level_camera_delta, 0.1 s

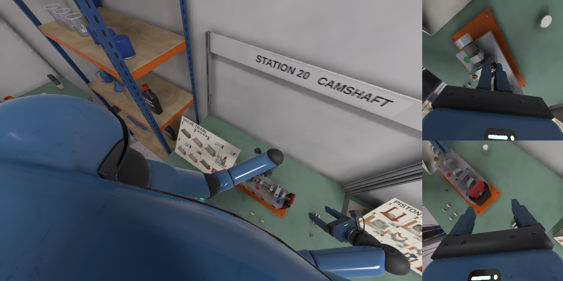R 503 730 52, -20 77 61, 95 0 31, 80. L 279 790 262, 0 100 0, 98 0 22, 12. Base. Camera 936, 0 85 52, 100 0 0

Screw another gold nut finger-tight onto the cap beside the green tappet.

L500500500500532500488 B500500500
